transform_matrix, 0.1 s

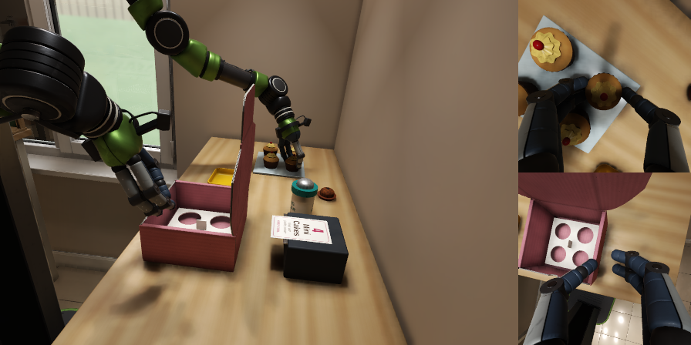R 443 -59 163, 42 22 -88, 41 -91 -3, 20, tips 0 -19 145, 12 18 147, -12 18 147. L 604 495 41, 23 18 -96, 61 -79 0, 47, tips 0 32 145, 12 -31 146, -12 -32 146. Base. Camera 672 -443 418, -17 89 -42, 97 22 8
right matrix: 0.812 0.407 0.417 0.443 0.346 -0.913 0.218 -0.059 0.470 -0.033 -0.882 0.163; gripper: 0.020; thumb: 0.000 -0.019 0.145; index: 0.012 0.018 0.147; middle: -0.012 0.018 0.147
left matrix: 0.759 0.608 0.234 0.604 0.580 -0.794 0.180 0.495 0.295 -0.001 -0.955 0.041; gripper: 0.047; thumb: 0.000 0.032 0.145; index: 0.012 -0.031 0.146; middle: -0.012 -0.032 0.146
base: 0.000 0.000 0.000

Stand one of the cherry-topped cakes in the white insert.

right gripper: 0.019; middle: -0.012 0.017 0.146
left matrix: 0.759 0.608 0.234 0.606 0.580 -0.794 0.180 0.495 0.295 -0.001 -0.955 0.042; gripper: 0.032; thumb: 0.000 0.030 0.145; index: 0.012 -0.030 0.146; middle: -0.012 -0.030 0.146
